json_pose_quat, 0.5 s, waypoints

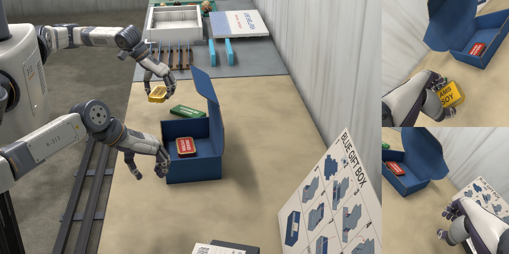R 447 -270 173, 8 3 -100, 94 34 9, 32, tips 15 23 124, 21 71 125, 4 71 125, -12 71 121, -27 73 109. L 446 321 110, -1 0 -100, -95 30 1, 53, tips 15 -11 124, 21 -79 126, 4 -80 125, -13 -80 121, -27 -90 109. Base. Camera 565 -1289 843, -1 88 -48, 100 -2 -4
{"right": {"position": [0.447, -0.270, 0.173], "rotation": [0.025, 0.573, 0.819, 0.036], "gripper": 0.032, "thumb": [0.015, 0.023, 0.124], "index": [0.021, 0.071, 0.125], "middle": [0.004, 0.071, 0.125], "ring": [-0.012, 0.071, 0.121], "little": [-0.027, 0.073, 0.109]}, "left": {"position": [0.446, 0.321, 0.110], "rotation": [0.003, 0.590, -0.808, -0.003], "gripper": 0.053, "thumb": [0.015, -0.011, 0.124], "index": [0.021, -0.079, 0.126], "middle": [0.004, -0.080, 0.125], "ring": [-0.013, -0.080, 0.121], "little": [-0.027, -0.090, 0.109]}, "base": [0.000, 0.000, 0.000]}

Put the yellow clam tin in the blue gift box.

{"right": {"thumb": [0.015, 0.024, 0.124], "middle": [0.004, 0.070, 0.125]}, "left": {"position": [0.477, 0.221, 0.121], "rotation": [0.002, 0.636, -0.772, 0.001], "gripper": 0.038, "thumb": [0.014, -0.029, 0.122], "index": [0.021, -0.069, 0.124], "middle": [0.004, -0.074, 0.124], "ring": [-0.012, -0.077, 0.121]}}
